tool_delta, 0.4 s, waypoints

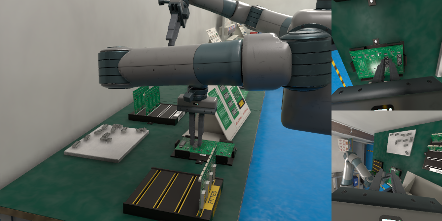R 19 149 1366, -22 71 -67, 22 71 67, 30. L 110 473 1122, 1 100 8, -96 -1 29, 15. Base. Camera 516, 0 30 95, 100 -1 0

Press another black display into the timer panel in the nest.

R499500500 L505499502502501500485 B500500500
